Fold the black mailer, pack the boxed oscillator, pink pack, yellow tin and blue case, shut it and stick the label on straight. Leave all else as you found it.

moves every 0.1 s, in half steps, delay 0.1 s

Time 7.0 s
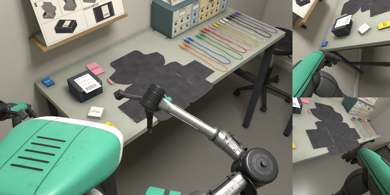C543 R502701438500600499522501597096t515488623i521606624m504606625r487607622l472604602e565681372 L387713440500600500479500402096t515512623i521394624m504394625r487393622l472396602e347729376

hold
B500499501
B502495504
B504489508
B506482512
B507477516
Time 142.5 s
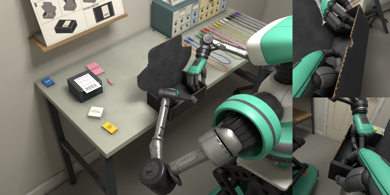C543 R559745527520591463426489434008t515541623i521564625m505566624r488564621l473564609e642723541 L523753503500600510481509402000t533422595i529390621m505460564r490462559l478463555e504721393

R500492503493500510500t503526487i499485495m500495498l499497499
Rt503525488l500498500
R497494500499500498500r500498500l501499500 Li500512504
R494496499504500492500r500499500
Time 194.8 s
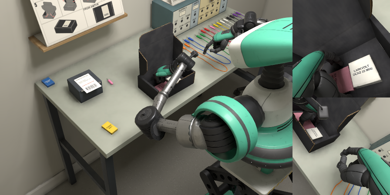C543 R580722559500600500411500545000t533578594i529609621m505540564r490537559l478537554e681694528 L518750539500600500577500436074t515498624i524409625m506409625r490458559l479460554e500717447

Lt500498500i500503501m500496501r500502504l500500502
Lt500497500m500498501
Li500501500m500500501r500499503l500500503
Lt500494500i500503500m500504500r500499501
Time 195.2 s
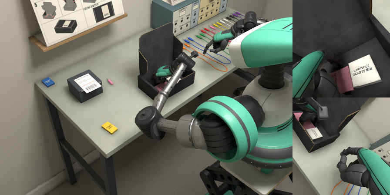C543 R580722559500600500411500545000t533578594i529609621m505540564r490537559l478537554e681694528 L518750539500600500577500436076t515498624i524409626m506405625r490461564l479461557e500717447

Lt500489501i499505500m500506500r500499498l500500499
L500490500t500488500i499506500m500508500r500500497l501500497
L500470500t500493500i500503500m500506500
L500446503t500507500i500496500m500499500r500500502l500500502
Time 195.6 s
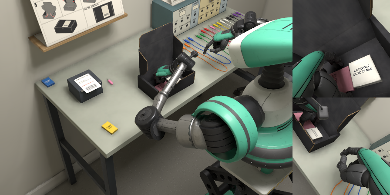C543 R580722559500600500411500545000t533578594i529609621m505540564r490537559l478537554e681694528 L518750539500600500577500436063t515490625i523413626m506411625r490460563l479461557e500716447

L501426502t500510500r500500502l500500502
L504414495i500496500
L510412483r500500502l500500502e492464516
L523428464
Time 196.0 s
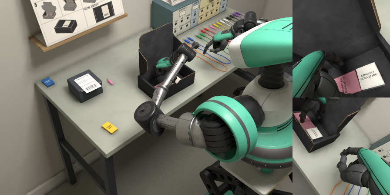C543 R580722560500600500411500545000t533578594i529609621m505540564r490537559l478537554e681694528 L518736539500600500577500436071t515496625i523410626m506410625r490460565l479461558e499712450

L540450439
L526476420t500503500i500497500m500497500
L484494413
L445504411497502500500
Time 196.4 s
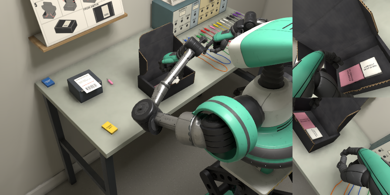C543 R580722560500600500411500545000t533578594i529609621m505540564r490537559l478537554e681694528 L524725529500600501577501436073t515497624i523409626m506409625r490460566l478461560e496710448

L429506413
L426508415e450502398
L425510421497502500500e454494392
L422512426
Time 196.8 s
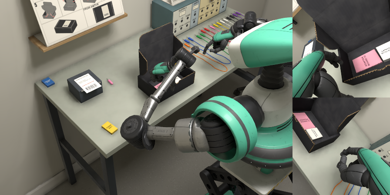C543 R580722560500600500411500545000t533578594i529609621m505540564r490537559l478537554e681694528 L512726511500600501576500435078t515499624i523407626m506407625r490460566l478461560e486713430

L415516431497502500500
L411520436500502500500
L409522440500502500500
L409522443500502500500
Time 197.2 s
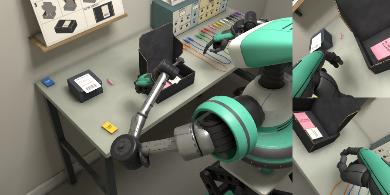C543 R580722560500600500411500545000t533578594i529609621m505540564r490537559l478537554e681694528 L495729497500600500575500434078t515499624i523407626m506407625r490460566l478461560e480710407

L408522445
L408524445500502500500
L407524447
L411524449500502500500
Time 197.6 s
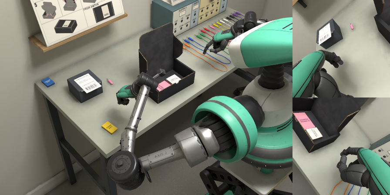C543 R580722560500600500411500545000t533578594i529609621m505540564r490537559l478537554e681694528 L476734486500600500574500433078t515499624i523407626m506407625r490460566l478461560e480703386

L415528451
L432538461500502500500
L456552473
L481548487
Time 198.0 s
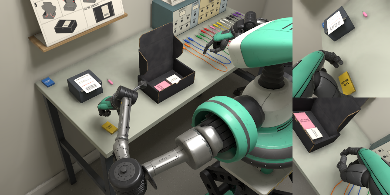C543 R580722559500600500411500545000t533578594i529609621m505540564r490537559l478537554e681694528 L459740476500600500573500432078t515499624i523407626m506407625r490460566l478461560e482694373

L494528495
hold
hold
hold
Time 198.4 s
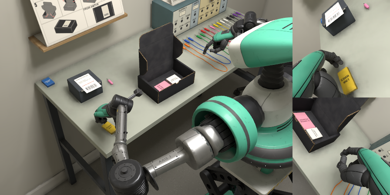C543 R580722560500600500411500545000t533578594i529609621m505540564r490537559l478537554e681694528 L457746474500600500573500432078t515499624i523407626m506407625r490460566l478461560e483694372

hold
L496508498500498500500
L495518496500496500500
L496524495
L500522497
